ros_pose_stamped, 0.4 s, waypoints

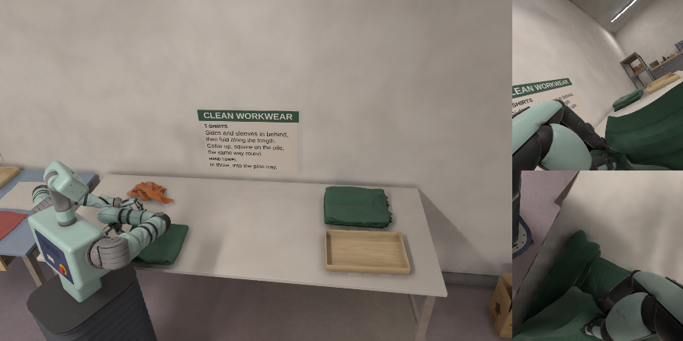R 290 111 122, 32 -58 -75, 15 81 -56, 0, tips 11 36 104, 18 42 106, 2 43 107. L 457 232 131, 32 -57 -75, -70 40 -60, 0, tips 13 -26 103, 17 -34 102, 4 -36 104. Base. Camera -403 -1344 1449, 63 55 -55, 62 -78 -6
right_pose: {position: {x: 0.2901, y: 0.1108, z: 0.1224}, orientation: {x: 0.022, y: 0.935, z: -0.306, w: 0.178}}
right_gripper: {position: 0.0000}
right_thumb: {thumb_x: 0.0108, thumb_y: 0.0363, thumb_z: 0.1040}
right_index: {index_x: 0.0185, index_y: 0.0421, index_z: 0.1055}
right_middle: {middle_x: 0.0024, middle_y: 0.0430, middle_z: 0.1066}
left_pose: {position: {x: 0.4569, y: 0.2316, z: 0.1314}, orientation: {x: -0.424, y: 0.835, z: -0.350, w: 0.014}}
left_gripper: {position: 0.0000}
left_thumb: {thumb_x: 0.0132, thumb_y: -0.0265, thumb_z: 0.1035}
left_index: {index_x: 0.0171, index_y: -0.0339, index_z: 0.1023}
left_middle: {middle_x: 0.0036, middle_y: -0.0357, middle_z: 0.1042}
base: {forward: 0.0000, left: 0.0000, turn_left: 0.000}

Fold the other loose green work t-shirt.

right_pose: {position: {x: 0.2821, y: 0.1254, z: 0.0918}, orientation: {x: 0.022, y: 0.919, z: -0.339, w: 0.200}}
right_thumb: {thumb_x: 0.0189, thumb_y: 0.0754, thumb_z: 0.0768}
right_index: {index_x: 0.0140, index_y: 0.0146, index_z: 0.0883}
right_middle: {middle_x: 0.0053, middle_y: 0.0264, middle_z: 0.0965}
left_pose: {position: {x: 0.4463, y: 0.2502, z: 0.0935}, orientation: {x: -0.420, y: 0.820, z: -0.390, w: 0.016}}
left_thumb: {thumb_x: 0.0183, thumb_y: -0.0636, thumb_z: 0.0825}
left_index: {index_x: 0.0131, index_y: -0.0126, index_z: 0.0870}
left_middle: {middle_x: 0.0052, middle_y: -0.0245, middle_z: 0.0965}
base: {forward: -0.0001, left: 0.0001, turn_left: 0.000}
